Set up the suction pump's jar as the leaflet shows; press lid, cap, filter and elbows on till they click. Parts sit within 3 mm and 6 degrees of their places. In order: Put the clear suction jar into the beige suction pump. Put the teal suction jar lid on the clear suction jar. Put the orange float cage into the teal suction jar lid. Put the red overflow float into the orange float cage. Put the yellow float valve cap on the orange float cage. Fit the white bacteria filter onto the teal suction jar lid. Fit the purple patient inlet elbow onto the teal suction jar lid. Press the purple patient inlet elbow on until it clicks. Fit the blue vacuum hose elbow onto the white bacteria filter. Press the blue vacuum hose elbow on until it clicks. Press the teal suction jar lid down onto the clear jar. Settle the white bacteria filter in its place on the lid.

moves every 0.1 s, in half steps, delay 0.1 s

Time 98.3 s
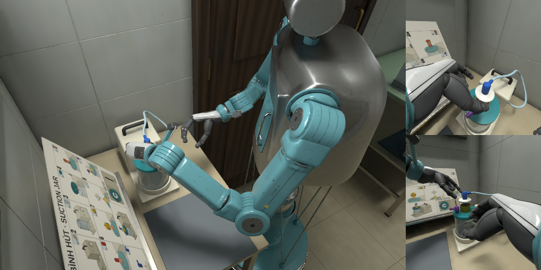C545 R493679423461567437408475530030t515524625i521570625m504569625e565678508 L456669406503571571600500496050t516498624i515409626m506457574e537675351

L500528526t499494500i500504500
L502524522i500504500
L501514514t500495500i500505500
Lt500495500i500504500
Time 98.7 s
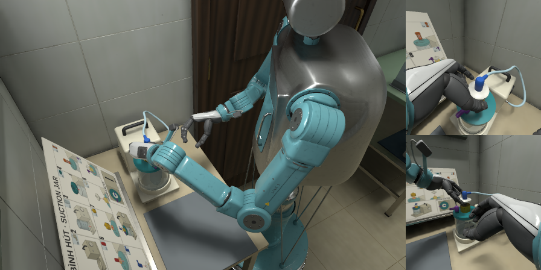C545 R493679423461567437408475530030t515524625i521570625m504569625e565678508 L456675412503571571600500496043t515493624i515412625m506457574e539676354

Li500505500
Lt500496500i500505500
Lt500497500i500505500
Lt500497500i500505500
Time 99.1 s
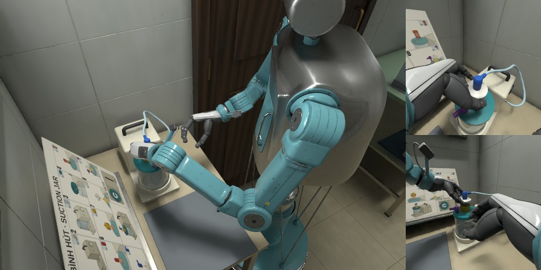C545 R493679423461567437408475530030t515524625i521570625m504569625e565678508 L457676413503571571600500496036t515488624i515418626m506457574e540677355

Lt500497500i500499500
Lt500499500i500503500
Lt501493499i501509499m500500498
Lt501487499i501515498m500500497
Lt501485498i501516498m500500497
Lt501484498i501517498m500500497
Lt501484498m500500497
L500500500500494500500m500500497
L502500500500488500500m500500497e510504501
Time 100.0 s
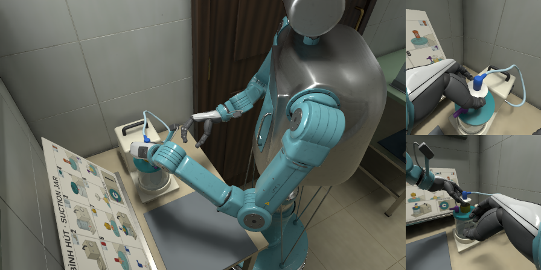C545 R493679423461567437408475530030t515524625i521570625m504569625e565678508 L457676413503571571600500496032t515485624i515421625m506456570e540677355

hold
Lt501487498i501512498m500500498
L500498498t500496500i500504500m500500501
Lt500501500i500499500
Lt500501500i500499500
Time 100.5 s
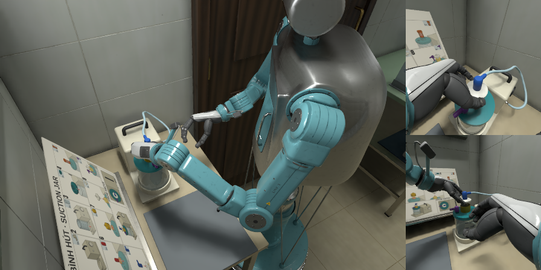C545 R493679423461567437408475530030t515524625i521570625m504569625e565678508 L457676413500571571600500501032t514486624i515421626m506456567e541677355

Lt500502500i500498500
Lt500502500i500498500
Lt500506500i500495500m500500501
Lt500510500i500490500m500500503
L500498498t501508500m500500504
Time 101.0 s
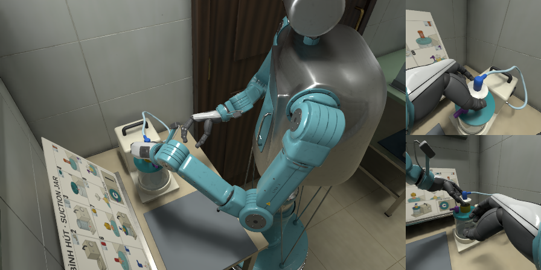C545 R493679423461567437408475530030t515524625i521570625m504569625e565678508 L457675412500571571600500501040t514491624i515416626m506456569e541677355

L501488488t501505500m500500504
L500478476m500500503
L501470468
L502466460m500500501
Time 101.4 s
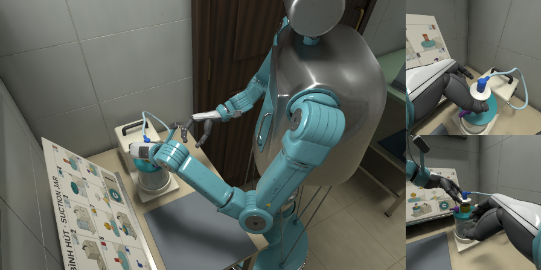C545 R493679423461567437408475530030t515524625i521570625m504569625e565678508 L457672409500571571600500501050t515498624i515409626m506457573e540677353

L508464451
L513468445
L514476453
L509484467
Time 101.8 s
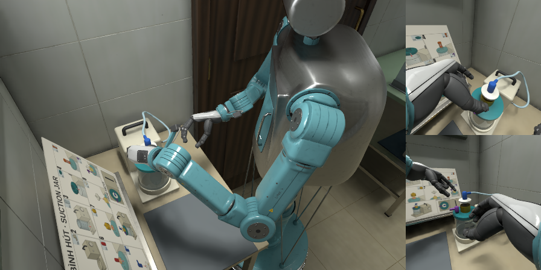C545 R493679423461567437408475530030t515524625i521570625m504569625e565678508 L459665398499571571600500501050t515498624i515409626m506457574e539675346

L504492482500500500500
L501496492
L502498498
hold
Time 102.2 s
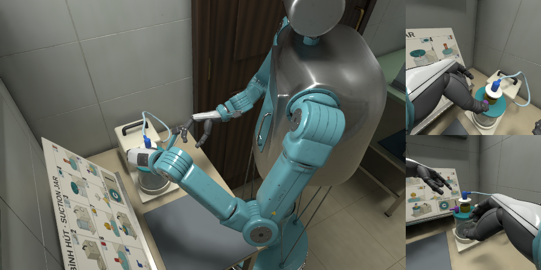C545 R493679423461567437408475530030t515524625i521570625m504569625e565678508 L460663395499571571600500501050t515498624i515409626m506457574e540674343

hold
hold
hold
hold
L500500498
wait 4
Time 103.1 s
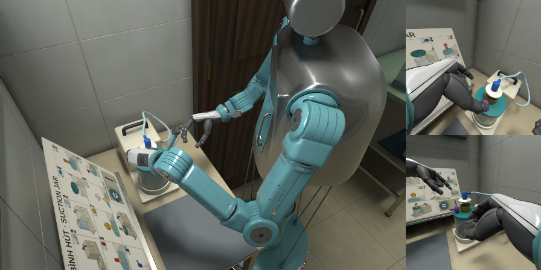C545 R493679423461567437408475530030t515524625i521570625m504569625e565678508 L460663394499571571600500501050t515498624i515409626m506457574e540674343

hold
hold
hold
hold
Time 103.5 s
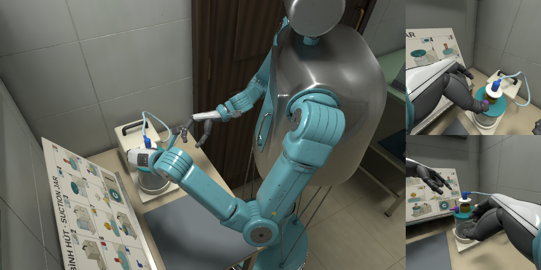C545 R493679423461567437408475530030t515524625i521570625m504569625e565678508 L460663394499571571600500501050t515498624i515409626m506457574e540674343

hold
hold
hold
hold
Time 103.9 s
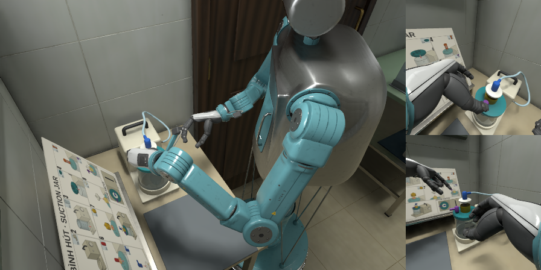C545 R493679423461567437408475530030t515524625i521570625m504569625e565678508 L460663394499571571600500501050t515498624i515409626m506457574e540674343

done
